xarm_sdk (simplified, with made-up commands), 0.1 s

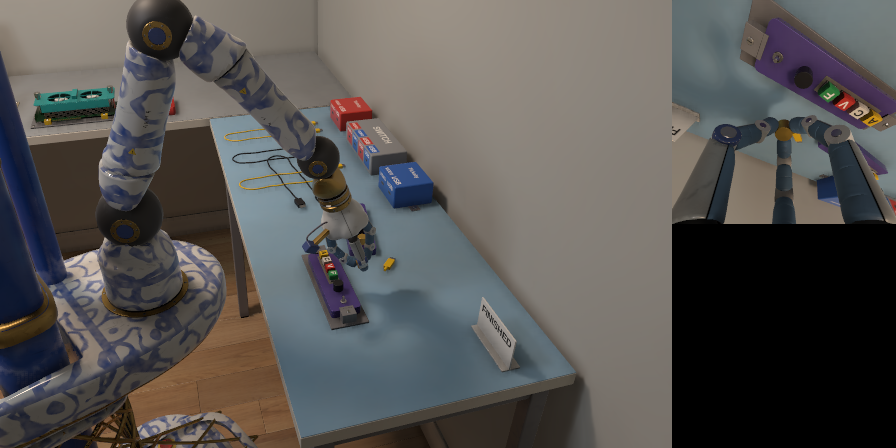R 411 -223 83, 30 -14 -94, 43 90 0, 16, tips 0 -16 146, 13 7 146, -14 8 146. Base. Camera -258 -909 806, 55 63 -55, 76 -66 1
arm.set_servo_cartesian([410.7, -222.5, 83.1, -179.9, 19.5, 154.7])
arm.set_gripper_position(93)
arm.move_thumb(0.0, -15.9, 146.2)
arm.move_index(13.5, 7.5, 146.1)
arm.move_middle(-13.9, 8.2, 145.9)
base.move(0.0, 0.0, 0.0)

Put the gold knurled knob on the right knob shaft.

arm.set_servo_cartesian([363.7, -238.0, 74.3, -180.5, 8.2, 155.1])
arm.set_gripper_position(6)
arm.move_thumb(0.0, -10.3, 143.8)
arm.move_index(6.1, 3.2, 142.0)
arm.move_middle(-6.9, 3.8, 142.0)
base.move(0.1, -0.1, 0.0)
